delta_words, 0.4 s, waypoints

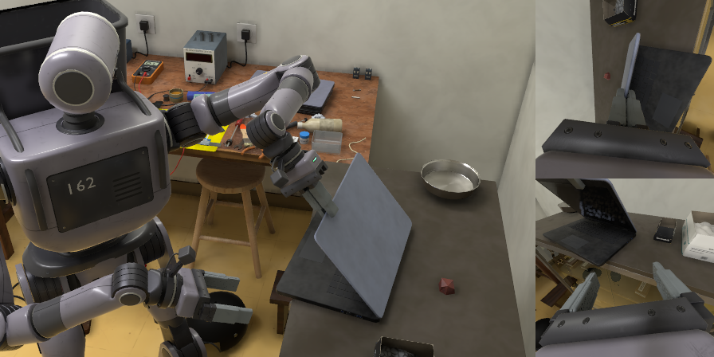R -48 868 829, 91 37 19, 27 -17 -95, 94. L 131 766 976, 62 74 -28, -69 68 27, 6. Camera 943, 1 58 82, 100 -1 0

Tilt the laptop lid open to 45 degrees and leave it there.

R left 25 up 6 near 5 tipaway 0 L left 4 down 5 away 34 ccw 4 tipright 1 close 1
